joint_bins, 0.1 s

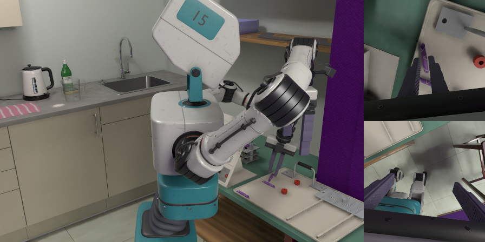R joints 145 36 -106 104 -44 98 -115, 343 -147 406, 0 0 -100, 0 -100 0, 128. L joints 88 53 -107 88 -90 83 94, 450 359 38, -17 11 -98, 83 -51 -21, 19. Torso joints 375. Base. Camera -27 -1095 821, 5 94 -34, 100 -6 -2

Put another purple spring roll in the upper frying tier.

128 128 128 128 128 128 128 255 127 128 127 128 128 126 128 37 128 128 128 128
